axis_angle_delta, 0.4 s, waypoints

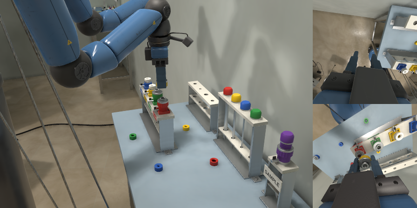R 415 -3 231, 2 0 -100, 27 96 1, 35. L 506 411 226, 0 0 -100, -7 -100 0, 40. Base. Camera 192 -887 584, 20 88 -43, 97 -24 -4

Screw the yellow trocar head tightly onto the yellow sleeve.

right position: -0.2 9.7 -1.4; rotation: -0.03 0.03 1.00 34.8; gripper: 0.0
left position: 0.0 0.0 0.0
base: 0.0 0.0 0.0
